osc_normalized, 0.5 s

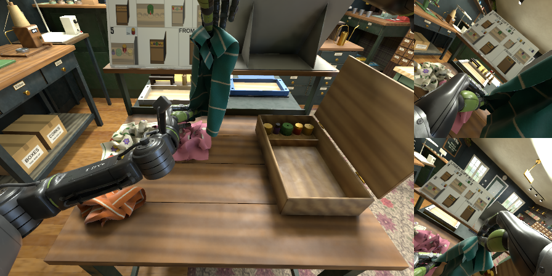R 537 10 466, 43 -1 -90, 90 -1 43, 0, tips 16 44 124, 22 55 125, 3 51 124, -13 49 122, -28 50 109. L 576 49 243, 69 -70 -21, -71 -70 -1, 0, tips 14 -46 125, 22 -54 127, 2 -47 125, -13 -47 122, -28 -49 109. Base. Head 0 40. Camera 109 14 537, 76 -1 -65, 0 -100 1

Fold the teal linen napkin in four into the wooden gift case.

[0.000, 0.000, 0.000, 0.000, 0.000, 0.000, 1.00, 0.000, 0.000, 0.000, 0.000, 0.000, 0.000, 0.000, 0.000, 0.000, 0.000, 0.000, 0.000, 0.000, 0.000, 0.000, 0.000, 0.000, 0.000, 0.000, 0.000, 0.000, 1.00, 0.000, 0.000, 0.000, 0.000, 0.000, 0.000, 0.000, 0.000, 0.000, 0.000, 0.000, 0.000, 0.000, 0.000, 0.000, 0.000, 0.000, 0.000, 0.000, 0.000]
